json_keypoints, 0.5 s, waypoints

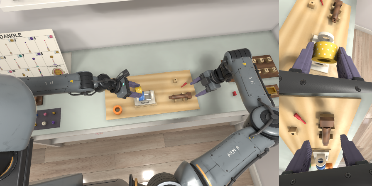R 449 -527 938, 0 45 -89, -98 -20 -9, 60. L 468 -219 959, 1 -76 -65, -99 -11 11, 48. Base. Camera 139 -192 1752, 37 -4 -93, -12 -99 -1
{"right": {"points": [449.2, -581.5, 1045.4, 487.8, -519.5, 942.1, 409.6, -535.2, 934.6]}, "left": {"points": [467.4, -127.1, 1036.5, 434.8, -222.1, 962.5, 502.0, -214.9, 954.9]}, "base": [0.0, 0.0, 0.000]}

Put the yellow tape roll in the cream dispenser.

{"right": {"points": [447.9, -592.1, 1027.5, 487.4, -541.2, 918.6, 407.3, -541.9, 918.7]}, "left": {"points": [466.9, -132.2, 1037.5, 437.8, -224.6, 960.9, 496.2, -224.2, 960.5]}}
